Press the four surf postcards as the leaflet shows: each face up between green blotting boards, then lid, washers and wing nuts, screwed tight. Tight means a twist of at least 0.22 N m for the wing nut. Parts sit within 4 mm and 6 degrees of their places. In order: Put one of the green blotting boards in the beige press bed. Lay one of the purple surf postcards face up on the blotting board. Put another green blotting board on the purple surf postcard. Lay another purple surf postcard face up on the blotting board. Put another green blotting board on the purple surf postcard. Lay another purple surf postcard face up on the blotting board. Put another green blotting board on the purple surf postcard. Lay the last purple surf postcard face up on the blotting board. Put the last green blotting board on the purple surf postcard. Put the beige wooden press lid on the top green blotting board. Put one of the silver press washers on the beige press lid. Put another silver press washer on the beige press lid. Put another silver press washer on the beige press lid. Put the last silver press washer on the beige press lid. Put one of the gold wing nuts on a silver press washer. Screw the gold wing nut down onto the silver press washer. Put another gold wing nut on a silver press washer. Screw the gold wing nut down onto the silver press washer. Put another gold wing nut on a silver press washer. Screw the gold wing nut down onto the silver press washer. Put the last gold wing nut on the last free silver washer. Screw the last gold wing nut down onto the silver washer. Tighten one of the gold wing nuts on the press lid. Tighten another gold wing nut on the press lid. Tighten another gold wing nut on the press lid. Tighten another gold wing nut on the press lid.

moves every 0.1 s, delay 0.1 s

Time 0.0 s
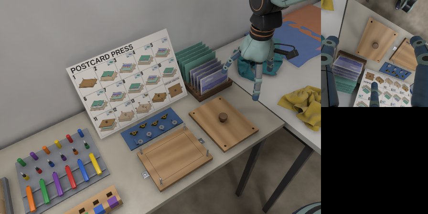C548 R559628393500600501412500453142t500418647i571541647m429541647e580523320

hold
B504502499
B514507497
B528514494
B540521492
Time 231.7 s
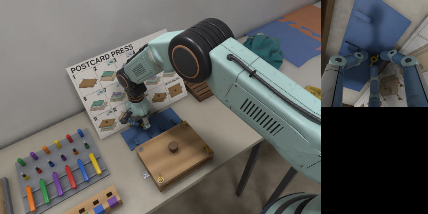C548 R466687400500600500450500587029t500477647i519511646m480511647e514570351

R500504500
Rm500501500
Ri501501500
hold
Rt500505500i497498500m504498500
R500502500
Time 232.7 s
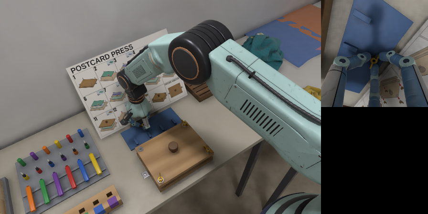C548 R466688400500600500450500587017t500485646i515509646m486508646e513571351

Rt500505500i496498500m504498500
Rt500499500i496498500m499500500
Rt500502499i499499499m502498499
Rt500503498i498498498m504497498
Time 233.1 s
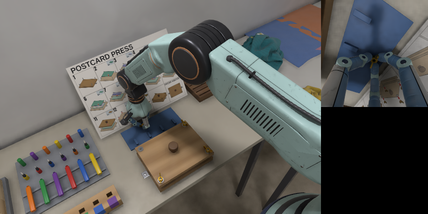C548 R466688400500600500450500587014t500485647i512508646m487508646e513571351

hold
R500498500
R500493500
R500486501
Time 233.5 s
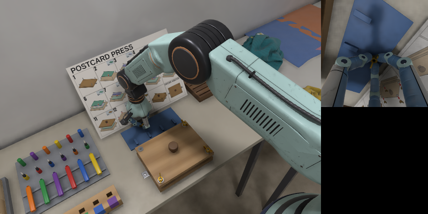C548 R466687400500600500450500587012t500486646i511507646m488508646e514571351

R500481500500497500500
R500473500500482500500
R500467498500465500500t500504499m502496499
R500470492499457500500
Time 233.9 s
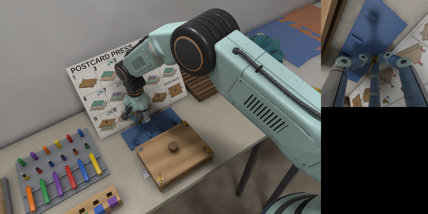C548 R466677400500600501435500576012t500486646i511507646m488508646e515565350

R500478484499456500500
R500487472500456500500
R500493462500456500500i500498500m503496498
R501497455500455500500
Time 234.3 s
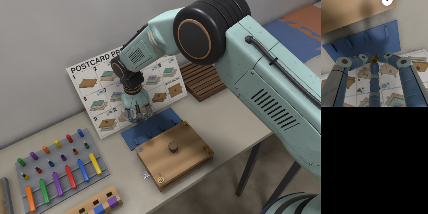C548 R466669391500600500402500519012t500486647i511507646m488508647e516554345

R501498454500456499500
R501498457499455499500
R501499464499455500500
R500500475499456500500
